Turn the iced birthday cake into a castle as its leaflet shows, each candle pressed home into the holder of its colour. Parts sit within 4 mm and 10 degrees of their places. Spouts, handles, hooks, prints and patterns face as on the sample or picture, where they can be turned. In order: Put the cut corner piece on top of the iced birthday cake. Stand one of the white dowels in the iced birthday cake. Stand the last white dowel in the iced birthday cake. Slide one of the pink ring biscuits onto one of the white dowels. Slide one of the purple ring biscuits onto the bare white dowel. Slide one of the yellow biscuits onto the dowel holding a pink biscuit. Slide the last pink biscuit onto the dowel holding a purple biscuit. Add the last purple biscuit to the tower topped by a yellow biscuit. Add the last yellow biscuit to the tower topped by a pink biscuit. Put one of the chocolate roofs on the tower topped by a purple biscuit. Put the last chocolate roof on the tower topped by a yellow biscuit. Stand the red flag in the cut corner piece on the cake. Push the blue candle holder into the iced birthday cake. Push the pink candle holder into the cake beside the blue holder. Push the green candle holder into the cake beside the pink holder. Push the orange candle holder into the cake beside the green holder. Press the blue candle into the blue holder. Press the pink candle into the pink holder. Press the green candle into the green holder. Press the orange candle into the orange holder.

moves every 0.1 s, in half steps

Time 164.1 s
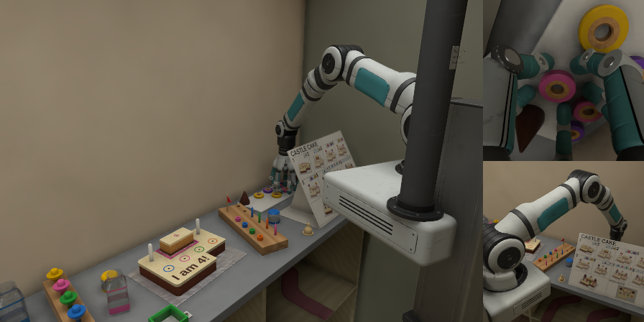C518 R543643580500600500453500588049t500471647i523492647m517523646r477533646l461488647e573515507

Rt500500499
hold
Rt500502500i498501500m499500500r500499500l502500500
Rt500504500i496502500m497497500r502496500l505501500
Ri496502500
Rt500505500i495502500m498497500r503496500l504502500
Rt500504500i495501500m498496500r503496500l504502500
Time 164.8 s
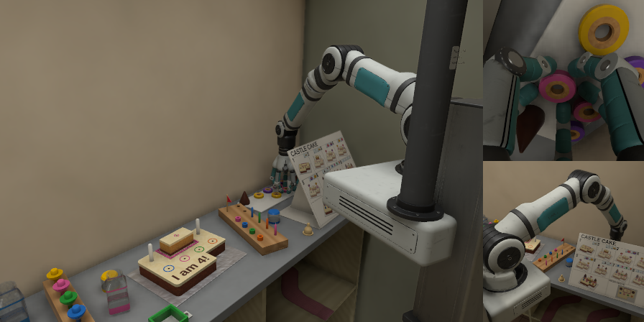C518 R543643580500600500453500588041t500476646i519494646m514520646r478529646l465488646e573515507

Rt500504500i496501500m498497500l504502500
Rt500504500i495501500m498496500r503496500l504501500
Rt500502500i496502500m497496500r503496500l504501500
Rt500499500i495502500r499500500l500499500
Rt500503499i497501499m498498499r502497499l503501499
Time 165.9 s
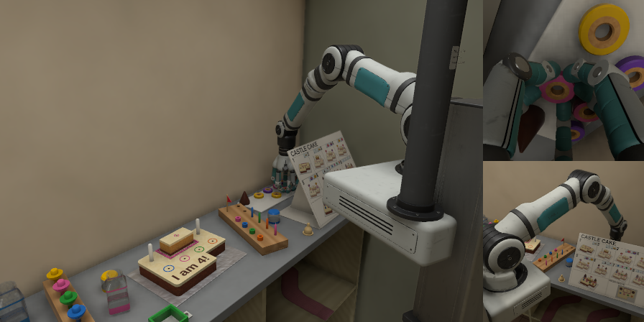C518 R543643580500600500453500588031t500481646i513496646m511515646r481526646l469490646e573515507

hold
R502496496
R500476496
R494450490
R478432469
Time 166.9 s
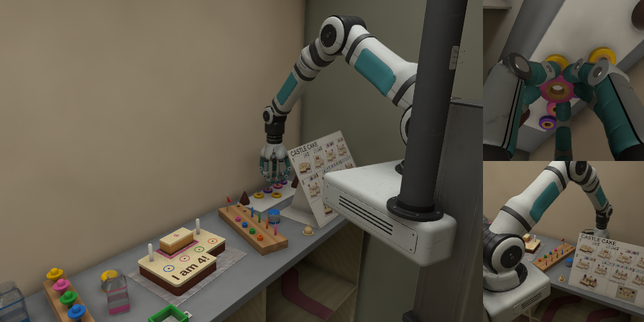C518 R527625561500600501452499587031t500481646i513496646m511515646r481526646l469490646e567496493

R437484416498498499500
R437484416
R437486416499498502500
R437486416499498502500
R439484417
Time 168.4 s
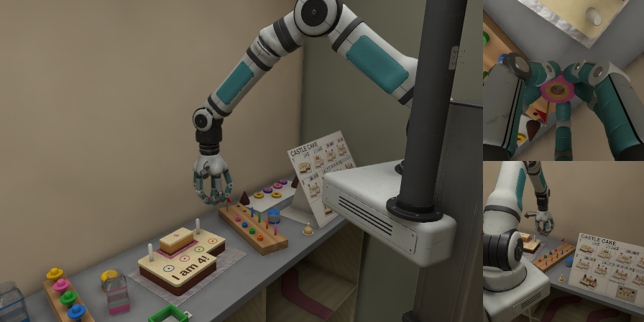C518 R473614492500600500448500585031t500481646i513496646m511515646r481526646l469490646e544486458

R437484416500498500500
R439486417500498500500
R439484417499498502500
R439484417499498502500
R437484416
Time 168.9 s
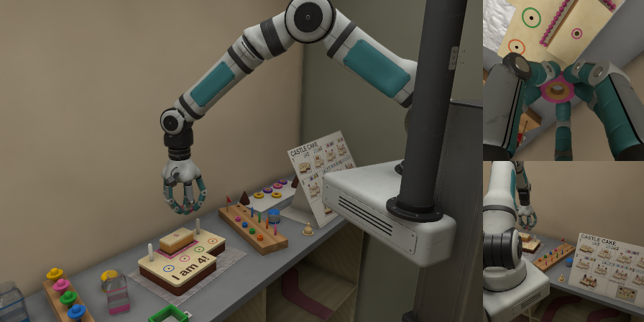C518 R455611469500600500446500584031t500481646i513496646m511515646r481526646l469490646e537490447

R436488418499498502500
R438496419
R442514424500498500500i491504495l513505495
R450532432
R467542454499498502500
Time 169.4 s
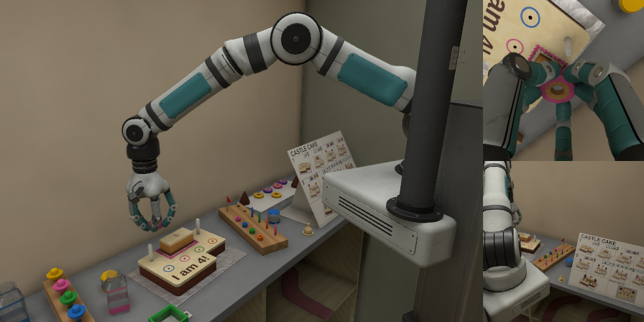C518 R438613448501600501445500583031t500481646i513496646m511515646r481526646l469490646e527501438

R487542478
R498526495
hold
hold
hold
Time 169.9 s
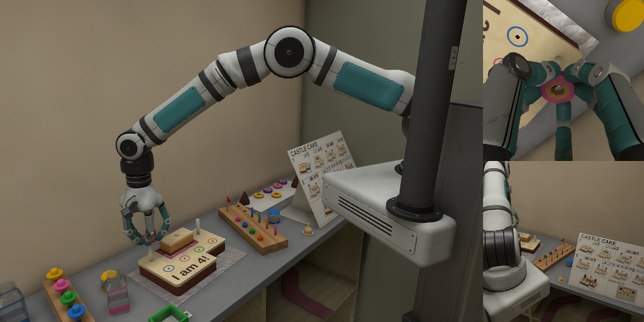C518 R436619445500600500444500583031t500481646i513496646m511515646r481526646l469490646e525506437

R504502497
R504508497
R504514500
R504520500
R503532499
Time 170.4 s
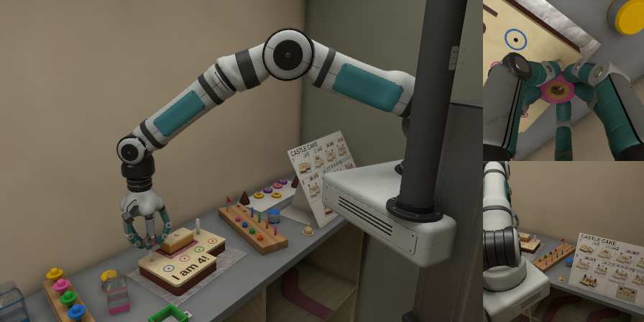C518 R436623445500600500444500583031t500481646i513496646m511515646r481526646l469490646e524507437

R503540499
R503544499
R503542499
R503528499
R503510499
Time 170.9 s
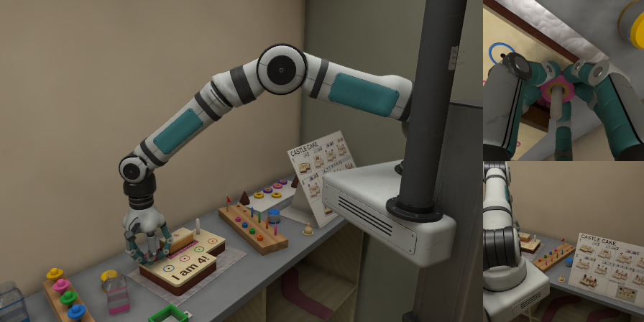C518 R436634445500600500444500583031t500481646i513496646m511515646r481526646l469490646e521514437

hold
hold
R503498499t501507496i492504495m493494495r507488494l513504494
hold
Rt500497499i502499500m501502500r499502499l498499499
Rm502502500
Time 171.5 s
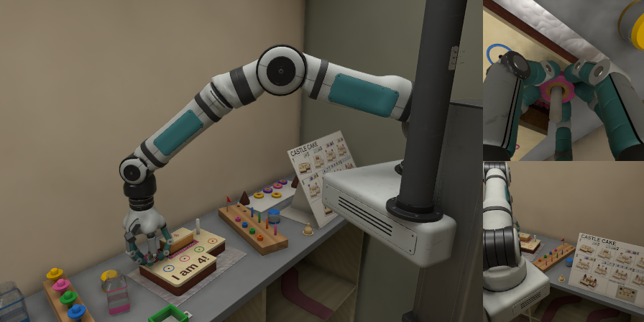C518 R436634445500600500444500583034t500480645i514495646m512516646r480528646l468490646e521514437

Rt500497499i502499500l498500499
Rt500496500i502499500m502502500r498503500l497499500
Rt500496501i502499500r497504501l496499501
Ri502499500m502503500r498503501l495498501
Ri503499501m502503501
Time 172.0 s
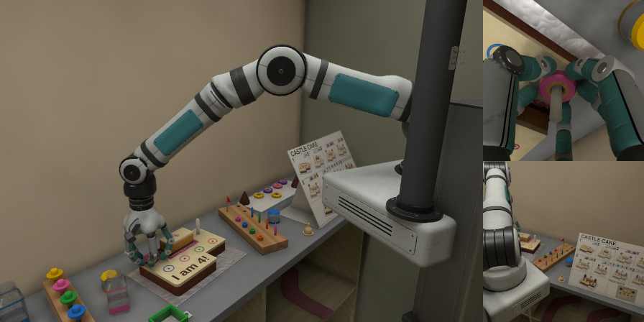C518 R436634445500600500444500583042t500475646i517494646m514519646r478531646l463488646e521514437

Rt500499501
hold
Ri501500500
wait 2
R503472499500498500500
R504442500
R512416511500498500500
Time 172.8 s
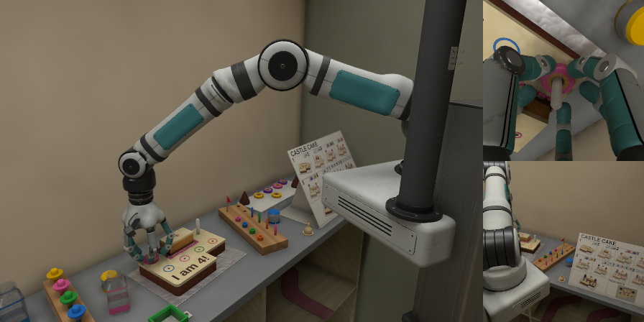C518 R436629445500600500444500583044t500474646i519494647m515521647r478532646l462488646e523510437

R523408525500496500500
R540420549500496500500
R555446573500496500500
R563470584
R566482587501496498500
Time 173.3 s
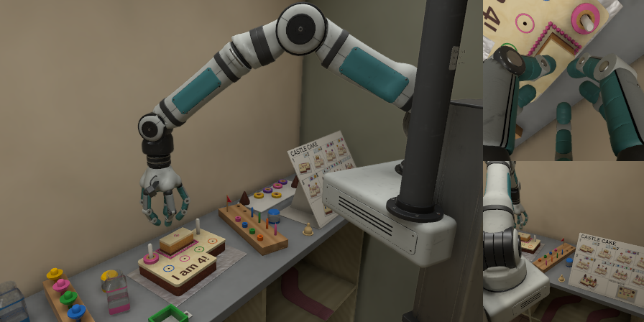C518 R447611461499600500441500581044t500474646i519494647m515521647r478532646l462488646e533494444

R567490588501496498500
R566492587500496500500
R568492586500496500500
R567492588501496498500
R567494588
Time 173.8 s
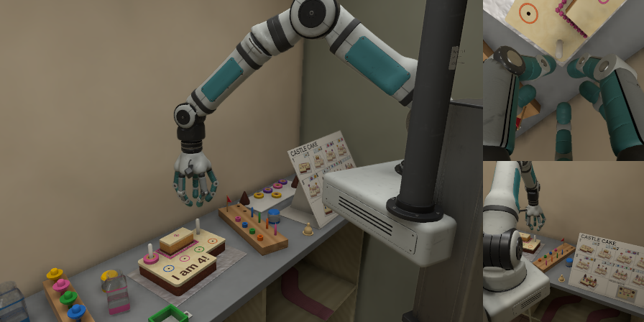C518 R465610485500600500438500578044t500474646i519494647m515521647r478532646l462488646e542486455

R567494588500496500500
R568492586502496501500
R568492586503496499500
R566492585501496498500
R566494587
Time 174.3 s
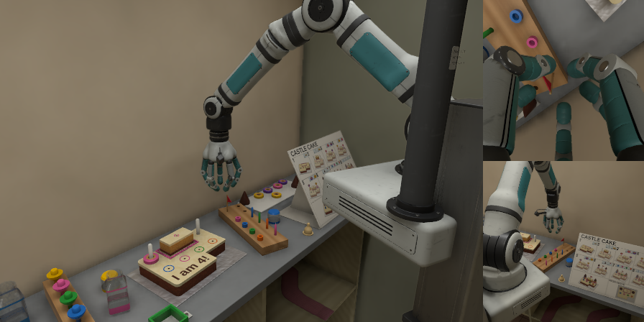C518 R483608510500600500435500576044t500474646i519494647m515521647r478532646l462488646e551483465

R567494588500496500500
R567492588
R566492587502496501500
R566492587503496499500
R567494588501496498500
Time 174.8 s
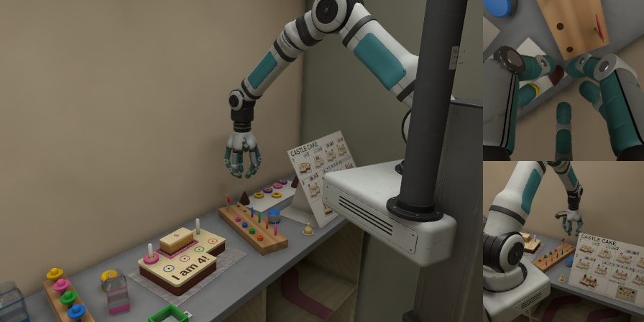C518 R501607534500600500432500573044t500474646i519494647m515521647r478532646l462488646e559484475

R567494588
R568494586500498500500
R568492586502496501500
R568492586503496499500
R566492587503496499500
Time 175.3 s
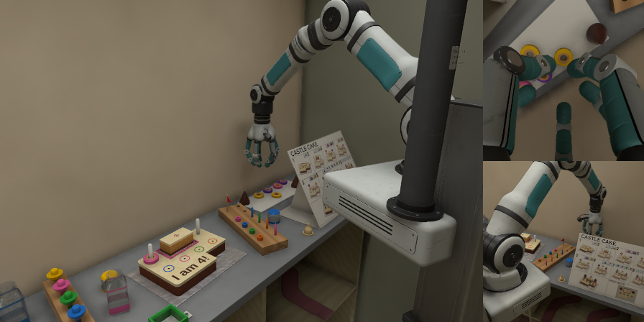C518 R519605559500600500430500571044t500474646i519494647m515521647r478532646l462488646e567488487

R566494587500496500500
R567496588500496500500
R567502588
R566508585502496501500
R564522582
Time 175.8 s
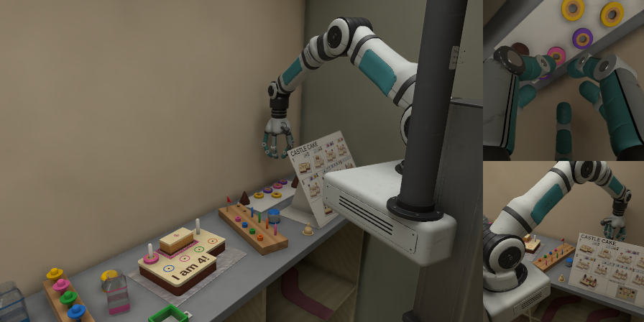C518 R537606583500600500427500568044t500474646i519494647m515521647r478532646l462488646e574499499

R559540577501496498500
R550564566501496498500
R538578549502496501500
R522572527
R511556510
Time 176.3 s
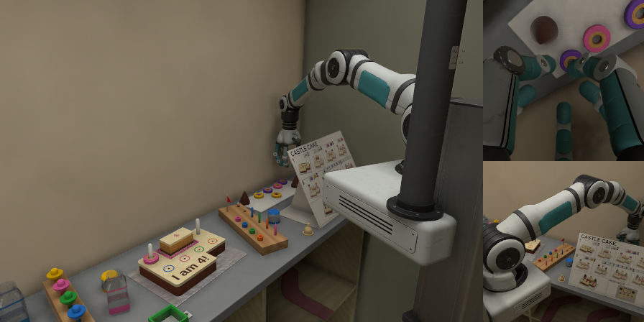C518 R548623599500600499425500566044t500474646i519494647m515521647r478532646l462488646e578519510

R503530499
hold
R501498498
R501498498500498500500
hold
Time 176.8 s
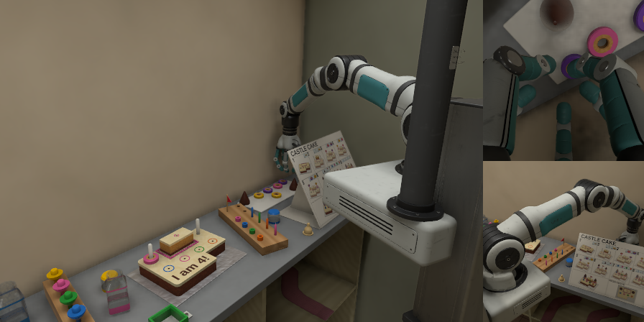C518 R548627599500600500425500566044t500474646i519494647m515521647r478532646l462488646e578522511

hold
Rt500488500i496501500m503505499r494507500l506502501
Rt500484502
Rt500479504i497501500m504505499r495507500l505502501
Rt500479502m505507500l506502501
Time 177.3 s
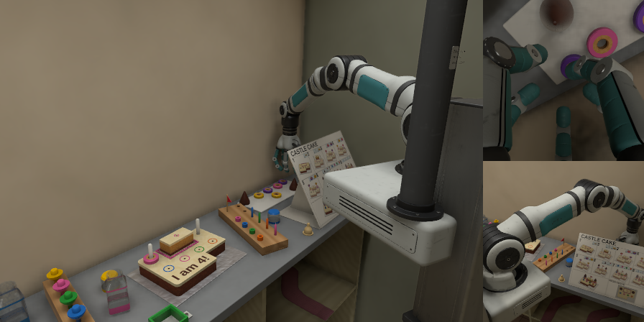C518 R548627599500600500424500565064t500458649i516495647m518525646r472538647l467489647e578522511

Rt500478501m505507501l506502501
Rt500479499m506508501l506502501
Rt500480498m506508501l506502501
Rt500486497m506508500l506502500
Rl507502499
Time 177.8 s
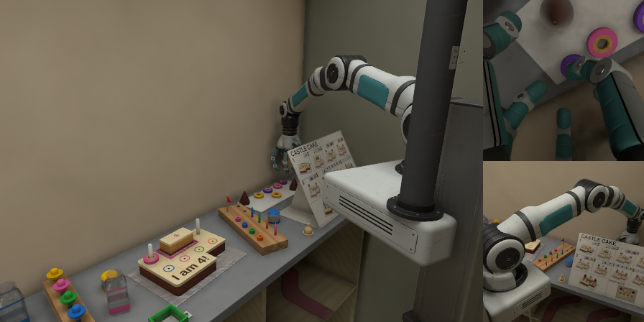C518 R548627599500600500424500565095t500426648i516495647m526536647r472540647l475492649e578522511

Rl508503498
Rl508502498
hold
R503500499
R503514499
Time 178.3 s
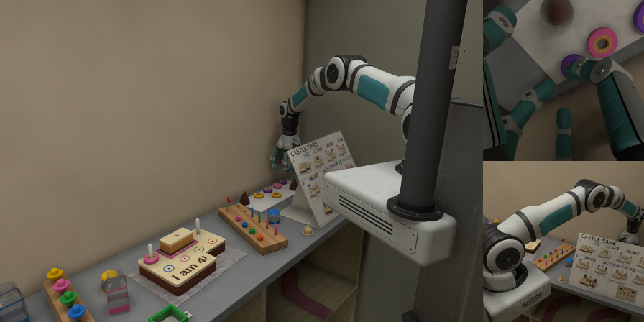C518 R548627599500600500424500565100t500423647i516495647m529539646r472540647l484495647e578522511

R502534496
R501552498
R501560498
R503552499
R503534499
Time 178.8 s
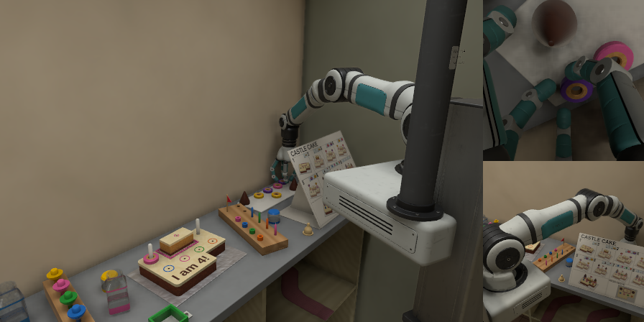C518 R548641599500600500424500565100t500423647i516495647m529539646r472540647l485495646e577532513

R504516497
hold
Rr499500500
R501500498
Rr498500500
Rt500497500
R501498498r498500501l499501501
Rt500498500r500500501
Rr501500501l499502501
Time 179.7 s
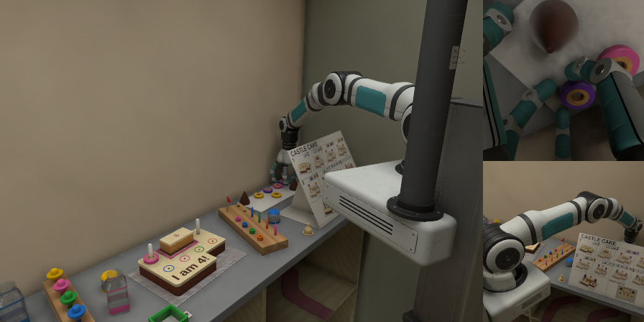C518 R548643600500600500424500565102t500421647i515495647m529539646r470539647l485495647e577533513

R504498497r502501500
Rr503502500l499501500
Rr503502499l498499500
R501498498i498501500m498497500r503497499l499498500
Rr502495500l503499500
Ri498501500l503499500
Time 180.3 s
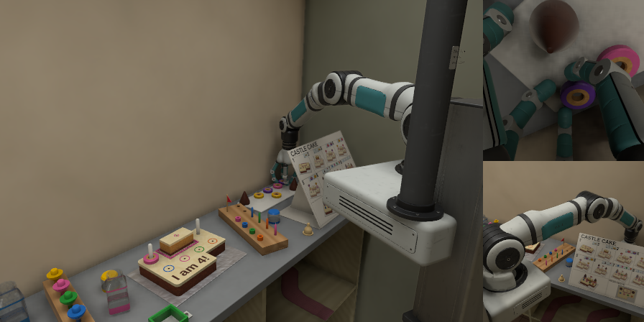C518 R548643599500600500424500565098t500421647i514495647m527538646r474538646l484495647e577533513

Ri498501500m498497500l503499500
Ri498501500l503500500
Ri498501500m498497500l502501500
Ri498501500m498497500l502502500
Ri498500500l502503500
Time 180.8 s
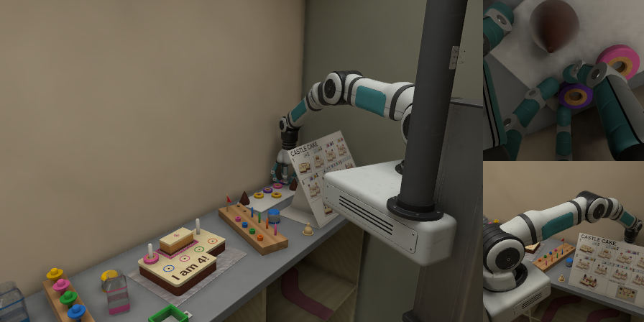C518 R548643599500600500424500565094t500421647i512497647m525534646r475536647l488496647e577533513

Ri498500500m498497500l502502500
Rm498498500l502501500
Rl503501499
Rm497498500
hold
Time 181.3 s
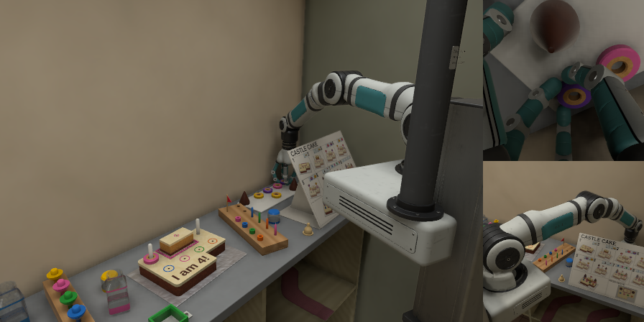C518 R548643599500600500424500565092t500421647i510497647m524532647r474536647l491497647e577533513

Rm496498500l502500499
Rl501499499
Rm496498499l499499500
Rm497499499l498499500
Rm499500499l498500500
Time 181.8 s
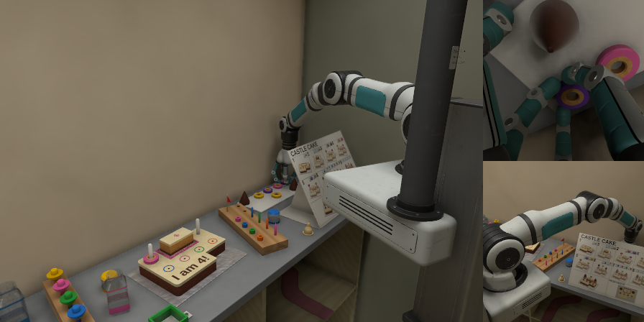C518 R548643599500600500424500565091t500421647i510497647m522531647r474536647l490496647e577533513

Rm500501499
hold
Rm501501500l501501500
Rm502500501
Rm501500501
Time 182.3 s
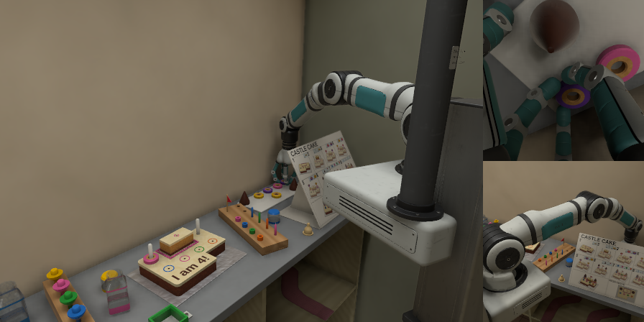C518 R548643599500600500424500565092t500421647i510497647m523532647r474536647l490496647e577533513

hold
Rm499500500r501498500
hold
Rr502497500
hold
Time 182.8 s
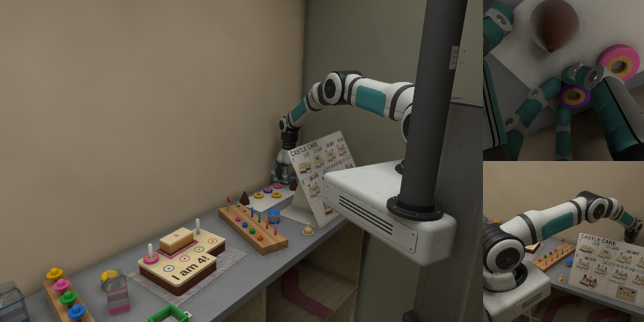C518 R548643599500600500424500565091t500421647i510497647m523532647r475534647l490496647e577533513

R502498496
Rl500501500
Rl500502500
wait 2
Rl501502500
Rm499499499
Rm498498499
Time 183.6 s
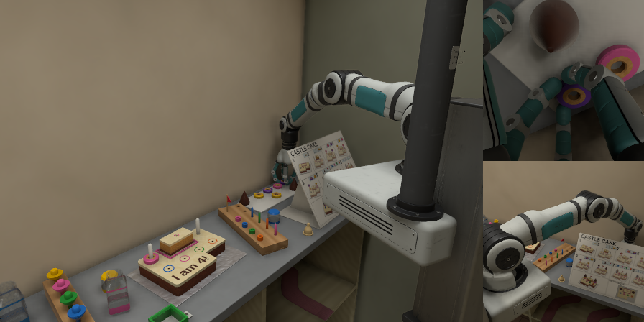C518 R548642599500600500424500565091t500421647i510497647m523532647r475534647l491497647e577533513

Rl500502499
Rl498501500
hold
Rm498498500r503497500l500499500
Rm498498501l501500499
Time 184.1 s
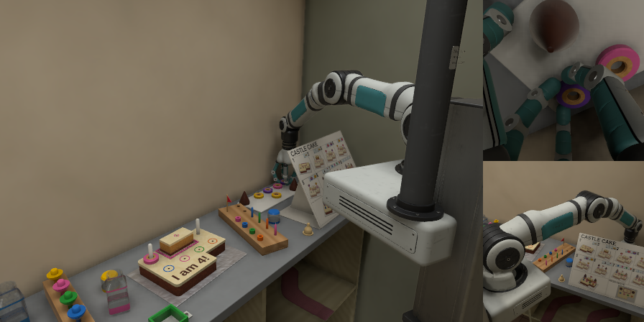C518 R548642599500600500424500565090t500421647i510497647m523531646r475534647l490497647e577533513

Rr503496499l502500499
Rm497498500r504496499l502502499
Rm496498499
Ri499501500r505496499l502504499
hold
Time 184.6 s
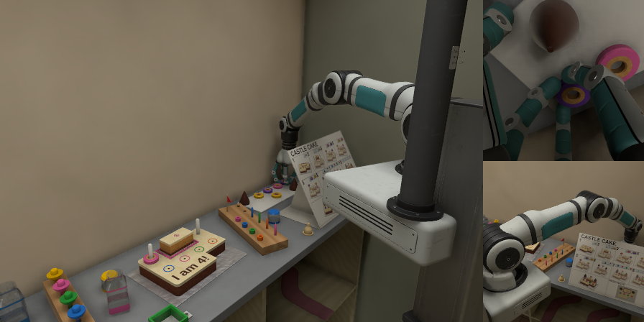C518 R548642599500600500424500565088t500421647i510496647m523530647r476532647l491496647e577533513

hold
hold
hold
R501474498
R502446496
R497422489
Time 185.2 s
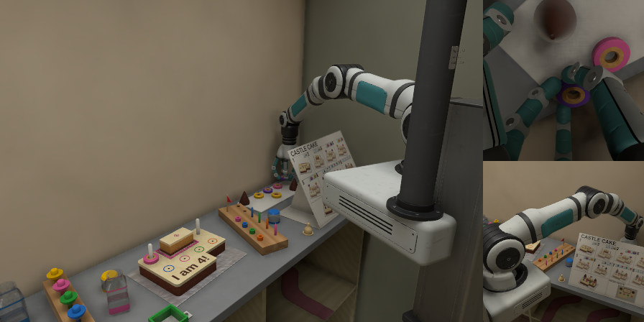C518 R548635599500600500424500565088t500421647i510497647m523530647r476532647l491496647e577528512

R488416476
R471430451
R456452428
R447472415
R444484411
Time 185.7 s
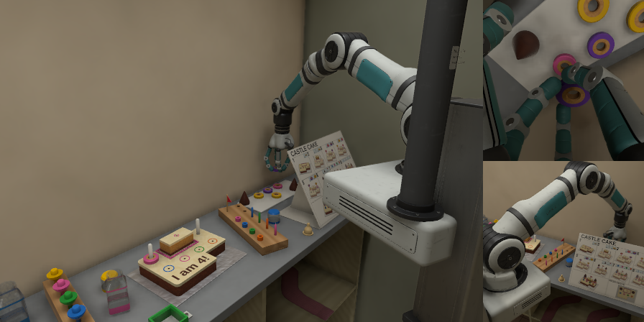C518 R537621582500600500424500565088t500421647i510497647m523530647r476532647l491496647e573507503

R444492411
R444492411
R445492409
R444492411
R446492412
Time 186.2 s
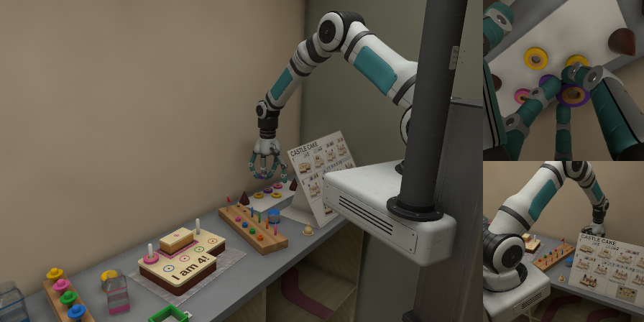C518 R521620558500600500424500565088t500421647i510497647m523530647r476532647l491496647e566494492

R446492412
R446492412
R444492411
R444492411
R447492410
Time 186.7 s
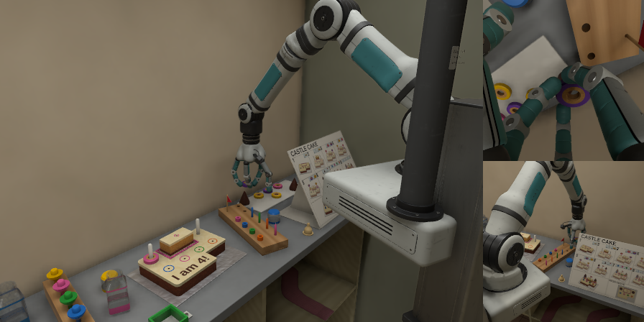C518 R505618533500600500424500565088t500421647i510497647m523530647r476532647l491496647e558487480

R447492410
R446492412500500500500
R444492411
R444492411
R446492412
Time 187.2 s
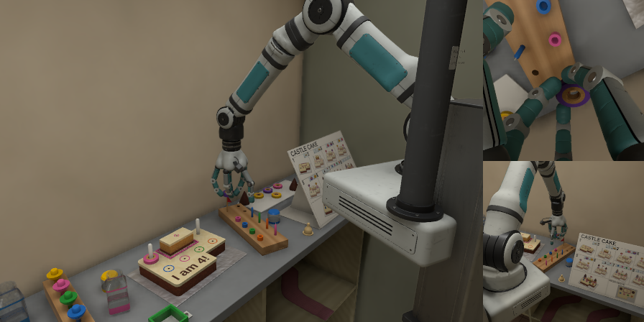C518 R489617509500600501424500566088t500421647i510497647m523530647r476532647l491496647e551484467

R446492412
R446492412
R446492412
R446496412
R449502416
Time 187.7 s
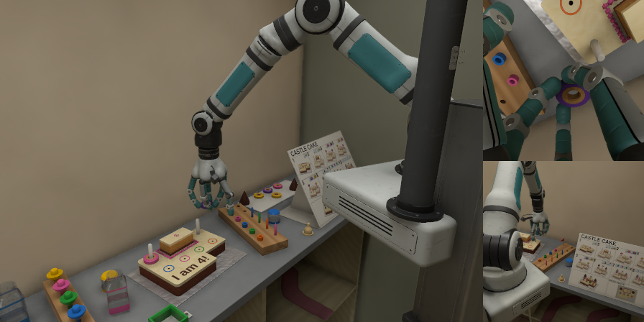C518 R474616485501600501424500566088t500421647i510497647m523530647r476532647l491496647e545484456

R462514438
R480524465
R494518486
hold
hold
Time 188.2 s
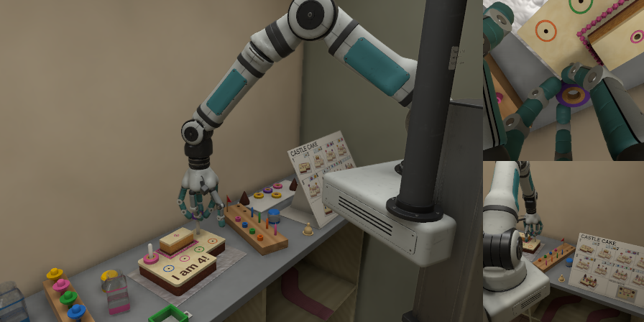C518 R469620478500600500424500565088t500421647i510497647m523530647r476532647l491496647e540488452

hold
R500500500
R498506499
R498514499
R501520498
